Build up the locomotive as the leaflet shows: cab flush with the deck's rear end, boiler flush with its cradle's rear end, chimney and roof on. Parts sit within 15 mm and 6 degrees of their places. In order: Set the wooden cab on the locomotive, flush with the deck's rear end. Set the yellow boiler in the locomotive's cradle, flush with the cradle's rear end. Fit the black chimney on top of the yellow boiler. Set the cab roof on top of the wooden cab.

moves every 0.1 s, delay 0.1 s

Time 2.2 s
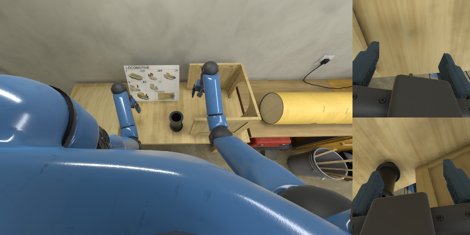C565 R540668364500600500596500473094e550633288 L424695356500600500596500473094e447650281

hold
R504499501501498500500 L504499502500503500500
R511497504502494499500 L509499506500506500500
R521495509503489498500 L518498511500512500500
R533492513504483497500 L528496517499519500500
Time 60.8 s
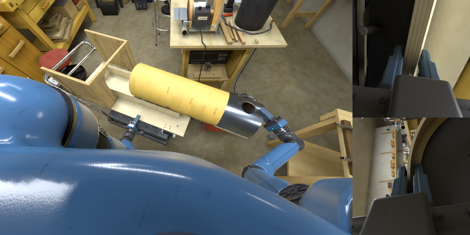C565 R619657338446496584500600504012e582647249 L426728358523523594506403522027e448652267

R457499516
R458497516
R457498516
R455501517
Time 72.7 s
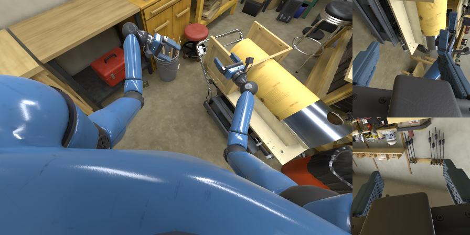C565 R566620399463500593407500463094e567643271 L499619401586550501550415482094e451624328

B490519520
B492515515
B495511510
B497505505
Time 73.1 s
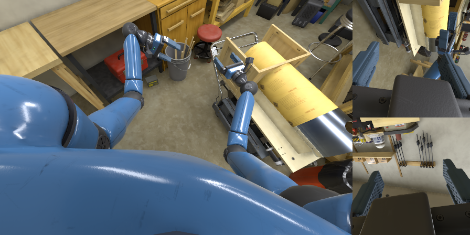C565 R566620399463500593407500463094e567643271 L499619401586550501550415482094e451624328

hold
hold
hold
hold
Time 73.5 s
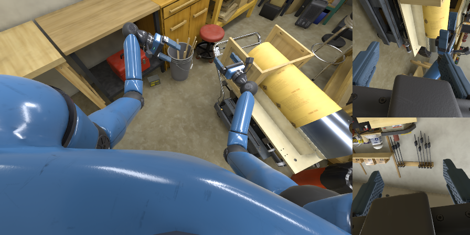C565 R565621399463500593407499463094e566643270 L499619401586551501550415482094e450624328

hold
hold
B501503503
B503509509
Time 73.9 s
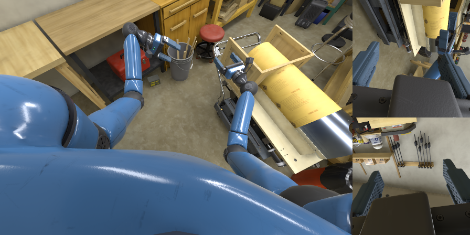C565 R566621399463500593407499463094e567643270 L499619401586551501550415482094e451624328

B505516516
B506522523
B508528530
B510534536
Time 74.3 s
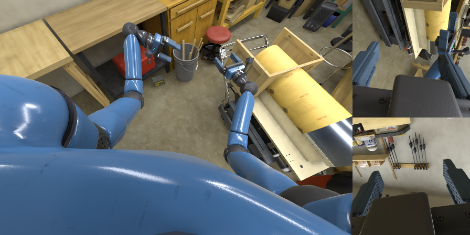C565 R565621399463500593407499463094e566643271 L499619401586551501550415482094e450624328

B511539541
B512544546
B513549551
B513554555
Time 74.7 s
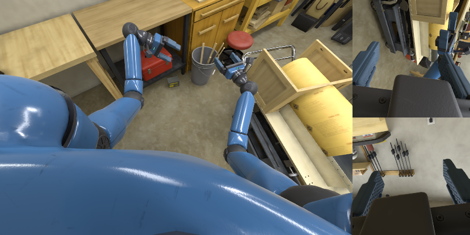C565 R565621399463500593407499463094e566643271 L499619401586551501550415482094e450624328

B514557559
B515560563
B516563566
B516566568
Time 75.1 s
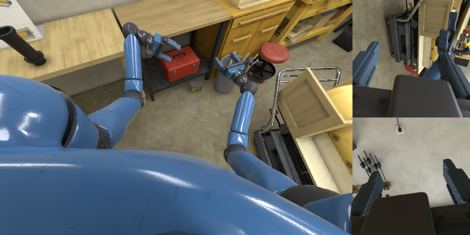C565 R565621399463500593407499463094e566643270 L499619401586551501550415482094e450624328

B516567569
B516568570
B516568571
B516568571
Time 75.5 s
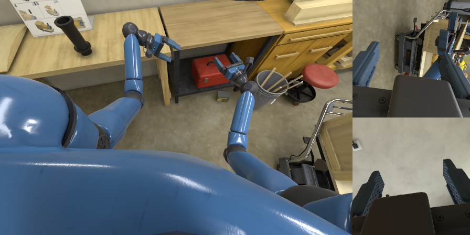C565 R565621399463500593407499463094e567643270 L499619401586551501550415482094e450624328

B516567570
B516565569
B516563566
B515561563
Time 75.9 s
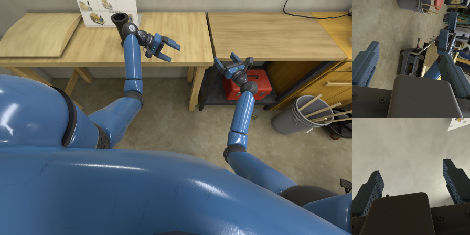C565 R566621399463500593407499463094e567643270 L499619401586551501550415482094e451624328

B515557560
B514554557
B513549552
B512545546
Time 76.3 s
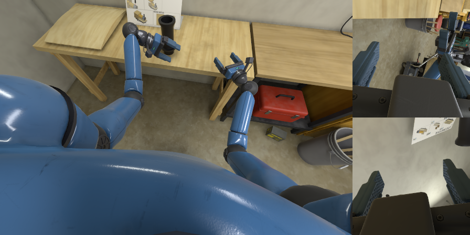C565 R566621399463500593407499463094e567643270 L499619401586551501550415482094e451624328

B511539541
B509534536
B508528530
B507522524
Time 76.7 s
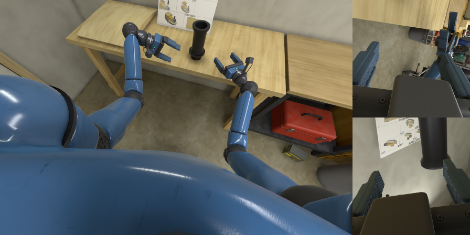C565 R566621399463500593407499463094e567643270 L499619401586550501550415482094e451624328

B505516517
B503510510
B501504504
hold
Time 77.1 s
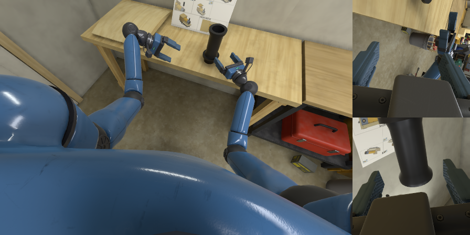C565 R566621399463500593407499463094e567643270 L499619401586550501550415482094e451624328

hold
hold
hold
hold
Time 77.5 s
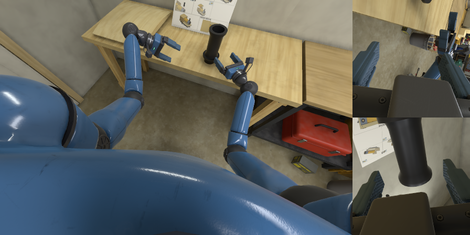C565 R565621399463500593407499463094e566643271 L499619401586551501550415482094e450624328

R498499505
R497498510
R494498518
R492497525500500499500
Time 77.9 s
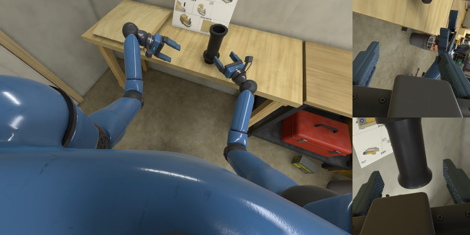C565 R565620401463500593407499463094e567642272 L499619401586551501550415482094e451624328

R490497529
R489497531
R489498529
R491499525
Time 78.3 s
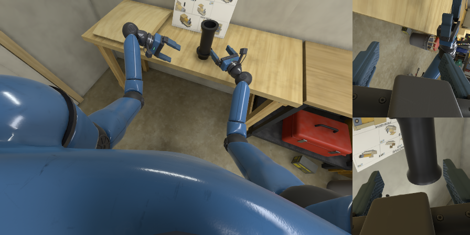C565 R560619414463500593407500463094e567636283 L499619401586551501550415482094e451624328

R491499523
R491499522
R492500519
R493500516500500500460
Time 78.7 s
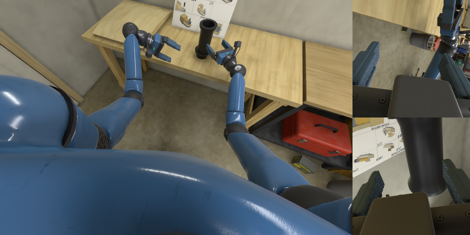C565 R556619425463500593407500463094e566629292 L499619401586551501550415482094e451624328

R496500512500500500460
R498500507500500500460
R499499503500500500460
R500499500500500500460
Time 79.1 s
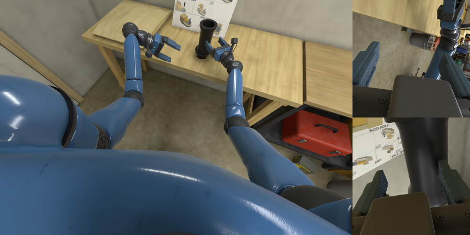C565 R554619431463500593407500463074e565625297 L499619401586551501550415482094e451624328

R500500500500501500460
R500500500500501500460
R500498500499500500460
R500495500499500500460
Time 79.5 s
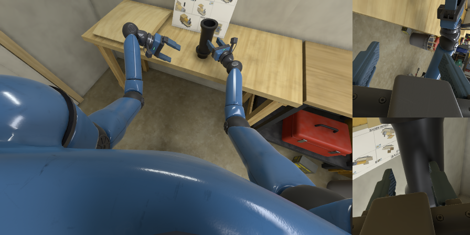C565 R554619431463500593407500463054e565625297 L499619401586551501550415482094e451624328

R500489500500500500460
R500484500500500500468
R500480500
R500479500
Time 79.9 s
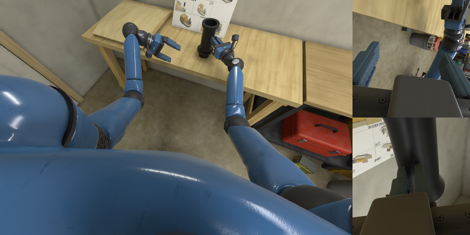C565 R554615431463500593407500463014e565624297 L499619401586551501550415482094e451624328

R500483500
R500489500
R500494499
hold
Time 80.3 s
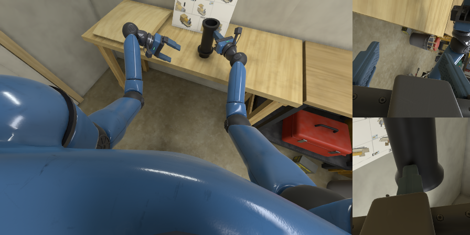C565 R554608431463501593407500463000e565623299 L499619401586551501550415482094e451624328

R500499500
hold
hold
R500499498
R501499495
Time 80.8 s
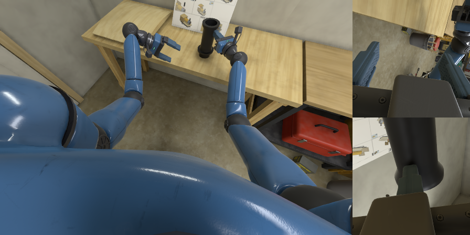C565 R554607431463501593407500463000e565623298 L499619401586551501550415482094e451624328

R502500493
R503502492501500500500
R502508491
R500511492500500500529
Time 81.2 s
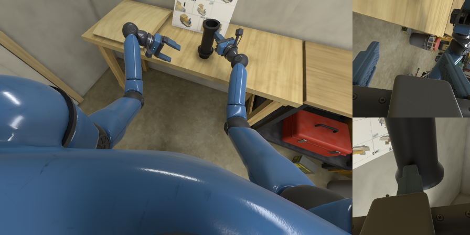C565 R555609428463500593407500463000e565625296 L499619401586551501550415482094e451624328

R498514495
R497517497500500500540
R497516498500500500540
R498513498500500500540
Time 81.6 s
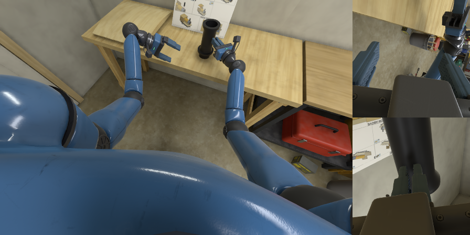C565 R554615426463500593407500463016e565628293 L499619401586551501550415482094e451624328

R499509498500499500540
R499506498500499500540
R500503499500500500540
R500500500500500500527
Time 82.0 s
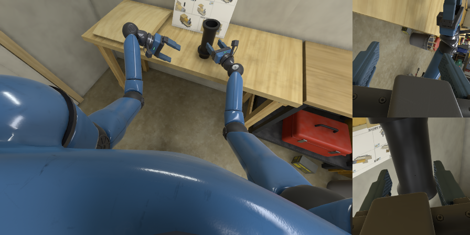C565 R554619425463500593407500463074e565629292 L499619401586551501550415482094e451624328

hold
R500499500
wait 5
R500499499
hold
hold
hold
R499500503
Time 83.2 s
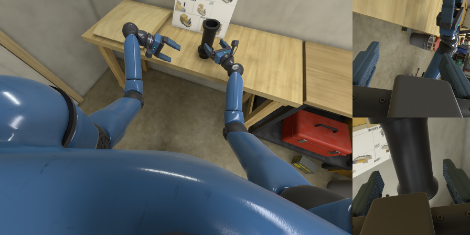C565 R554619425463500593407500463094e565630292 L499619401586551501550415482094e451624328

R497500507
R494499512
R492501517
R491500522
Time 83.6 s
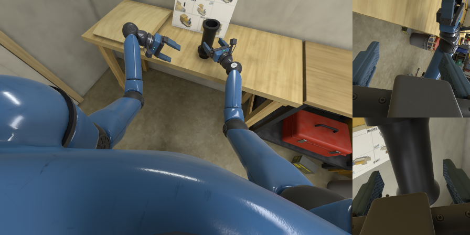C565 R552619429463500593407500463094e564627295 L499619401586551501550415482094e451624328

R490500525
R491499523
R492500519500501500460
R494500513500501500460
